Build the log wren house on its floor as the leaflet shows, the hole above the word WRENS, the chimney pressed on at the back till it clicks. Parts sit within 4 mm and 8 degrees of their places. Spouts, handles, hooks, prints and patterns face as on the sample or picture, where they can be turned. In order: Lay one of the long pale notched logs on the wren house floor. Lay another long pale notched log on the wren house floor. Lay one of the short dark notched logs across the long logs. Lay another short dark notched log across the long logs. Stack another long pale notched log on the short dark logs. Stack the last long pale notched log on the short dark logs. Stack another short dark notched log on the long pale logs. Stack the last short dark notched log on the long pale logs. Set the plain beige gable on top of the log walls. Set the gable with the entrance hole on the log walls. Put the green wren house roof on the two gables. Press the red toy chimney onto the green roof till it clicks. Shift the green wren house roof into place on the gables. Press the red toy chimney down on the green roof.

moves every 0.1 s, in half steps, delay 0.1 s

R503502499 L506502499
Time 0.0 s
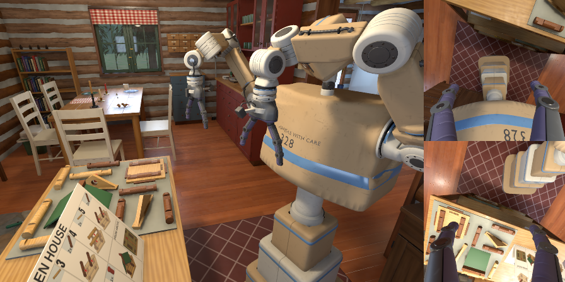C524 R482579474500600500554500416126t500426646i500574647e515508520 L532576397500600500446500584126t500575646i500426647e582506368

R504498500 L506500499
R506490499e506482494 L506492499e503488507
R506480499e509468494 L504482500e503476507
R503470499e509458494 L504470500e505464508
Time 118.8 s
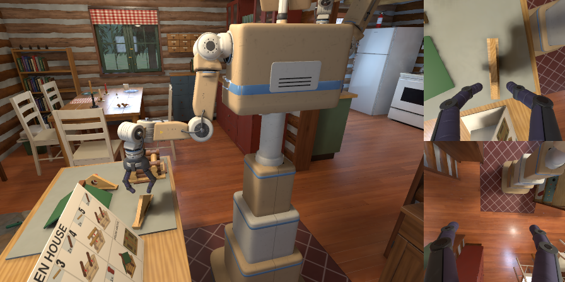C524 R638526578500600500403500476126t500426646i500574647e665451527 L430634432500600500600500497043t500530646i500471646e487583457

L499514497t500496500i500505500
L501524498499500502500
L500534500t500496500
L501538498t500496500i500505500
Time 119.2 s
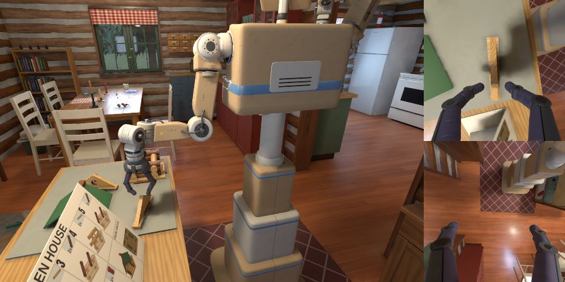C524 R638526577500600500403500476126t500426646i500574647e665451527 L430637432500600500600500497036t500527646i500474646e486583459

L499534497t500496500i500504500
L501526498t500496500i500504500
Lt500496500i500504500
Lt500496500i500504500
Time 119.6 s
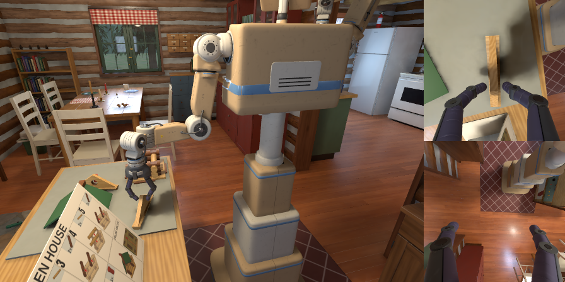C524 R638526578500600500403500476126t500426646i500574647e665451527 L430643432500600500600500497026t500522646i500479646e484584464

Lt500496500i500504500
L499504497t500496500i500504500
Lt500496500i500504500
Lt500496500i500504500
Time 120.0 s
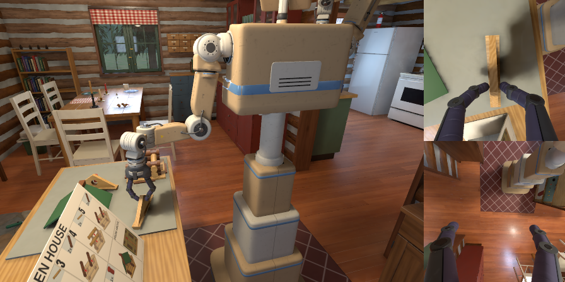C524 R638526578500600500403500476126t500426646i500574647e665451527 L430643432500600500600500497017t500517646i500483646e484584464

Lt500496500i500504500
L501502498t500496500i500505500
Lt500497499i500506498
Lt500489495i500518492
Lt500481490i500529483
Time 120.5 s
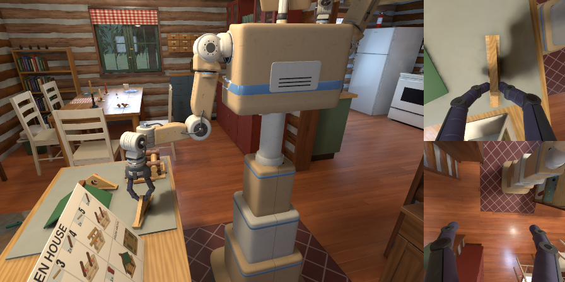C524 R638526578500600500403500476126t500426646i500574647e665451527 L430643432500600500600500497010t500514646i500487647e484584464

Lt500478488i500532481
L499500497i500532481
L499492497
L498482499
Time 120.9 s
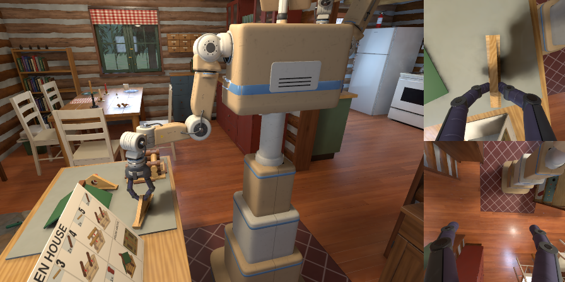C524 R638526578500600500403500476126t500426646i500574647e665451527 L430642432500600500600500497007t500512645i500488646e484584464

L492472512500498500500
L483464527502494501500e502492461
L469454552505492503500
L458448568507490507500
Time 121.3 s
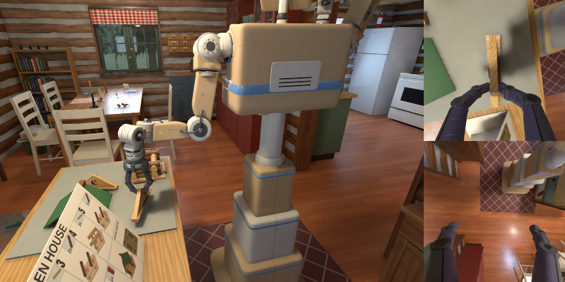C524 R639526577500600500403500476126t500426646i500574647e665451527 L427636436499600500600501500007t500512645i500488646e485583459

L452446583509490508500
L451446592509490508500
L450452596508490510500
L452458600506490509500
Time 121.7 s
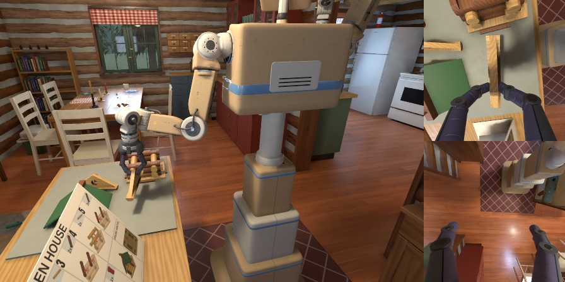C524 R638526578500600500403500476126t500426646i500574647e665451527 L417624454494600504600506507007t500512645i500488646e482581455

L453468603505490508500
L451476609501490506500e440486516
L454486608501492503500e435484527
L456490610499492502500
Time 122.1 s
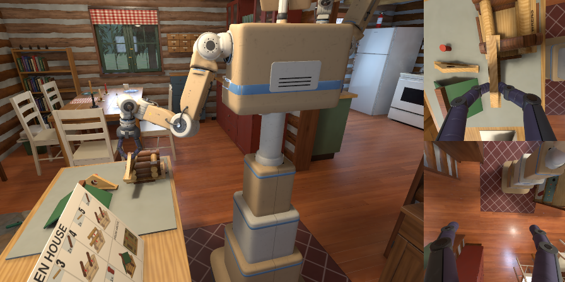C524 R638526578500600500403500476126t500426646i500574647e666451527 L408618476489599505598510514007t500512645i500488646e472580457

L458494611497492498500
L461498608495492492500
L473500594498490489500
L483502575499490487500
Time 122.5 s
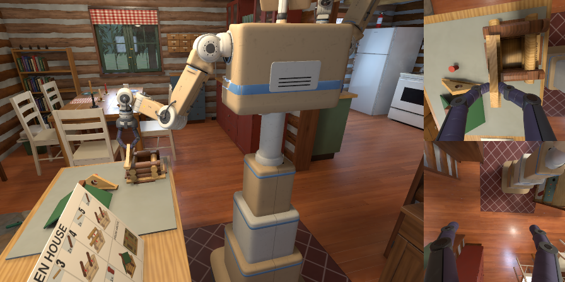C524 R638526578500600500403500476126t500426646i500574647e666451527 L399617500494600500598506520007t500512645i500488646e457575473

L492506550500494488500
L496508528501496491500
L501506510
hold
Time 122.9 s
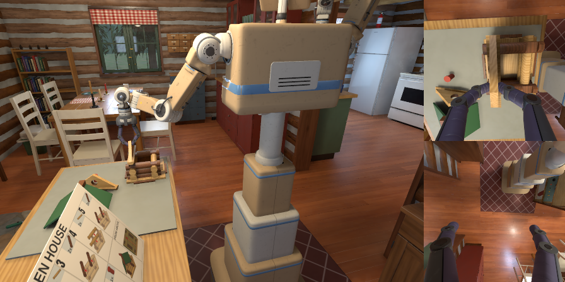C524 R638526578500600500403500476126t500426646i500574647e666451526 L398618508501600500597500524007t500512645i500488646e453572481

hold
hold
hold
L503510499501500503500
L504518500500500504500
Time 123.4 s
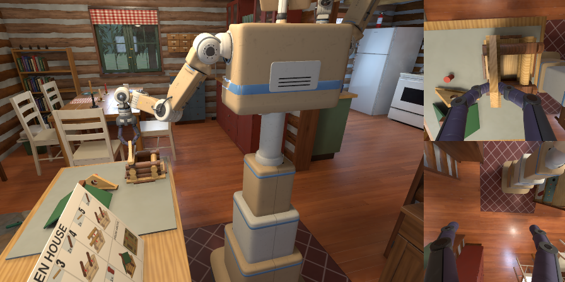C524 R638526578500600500403500476126t500426646i500574647e666451527 L398618508500600500597500524007t500512645i500488646e453572481

L504520498500500504500
L504518498
L501518498
L500516500
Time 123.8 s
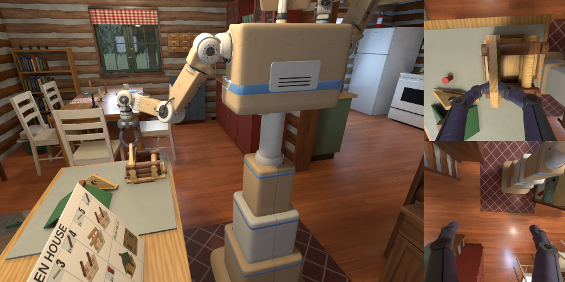C524 R638526578500600500403500476126t500426646i500574647e666451527 L398623508498600500597502524007t500512645i500488646e456574482

L501516498
L501514498
L501510498
hold
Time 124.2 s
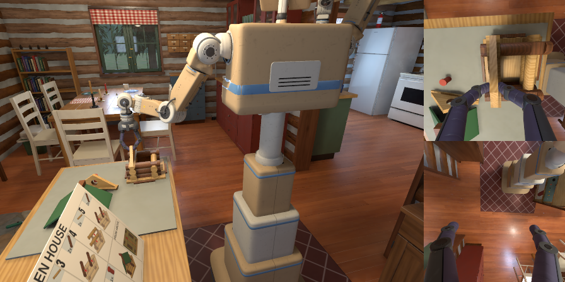C524 R638526578500600500403500476126t500426646i500574647e666451527 L398625508498600500597502524007t500512645i500488646e457574484

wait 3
L501502498t500489495i500517492
Lt500500501i500501500
Lt500502500i500498500
Lt500504500i500496500
Lt500510500i500490500
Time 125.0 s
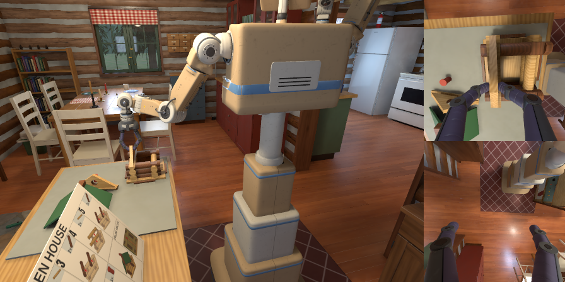C524 R638526578500600500403500476126t500426646i500574647e666451527 L398625508498600500597502524013t500515645i500485646e457574484

L499500497t500511500i500489500
L499490497t500507500i500493500
L501480498t500503500
L502470501502496501500
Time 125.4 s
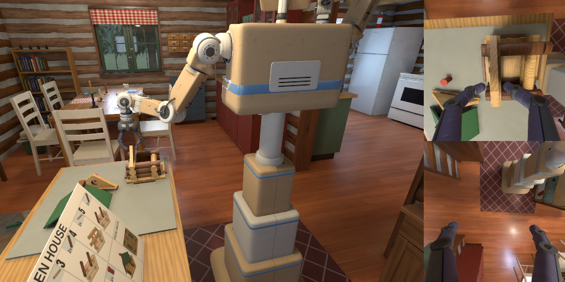C524 R638526578500600500403500476126t500426646i500574647e666451527 L398623508498600500597502524032t500524645i500476646e456574483

L500464507504492505500
L495464518508480510500
L494470527512468515500
L490472534514452519500
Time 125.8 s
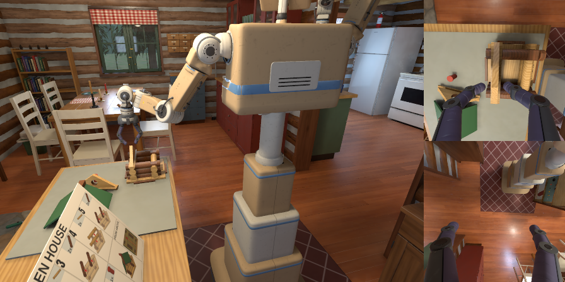C524 R638526577500600500403500476126t500426646i500574647e666451527 L397617511493600503594506533032t500525645i500476646e455573480

L485476531514440519500
L481488514513434506500
L479498499512432496500
L483508494512430493500e488490516
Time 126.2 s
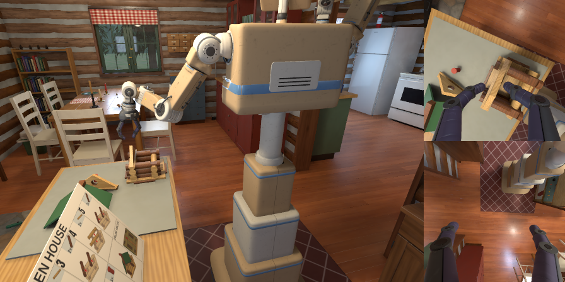C524 R638526578500600500403500476126t500426646i500574647e666451527 L394613516483598506571508570032t500525645i500476646e454572481

L488514497511430498500e499496513
L492516502509430504500e504502512
L493514507508434510500e503502509
L495514508505442510500e505502508
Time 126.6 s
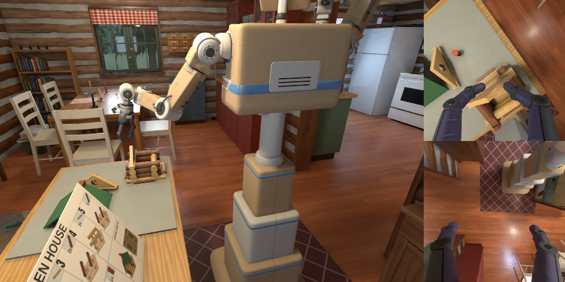C524 R638526578500600500403500476126t500426646i500574647e666451527 L391615516481598505529501596032t500525645i500476646e453571485

L495512508503454509500e502498508
L495510504501468506500e499496509
L498512503500480504500e499496509
hold
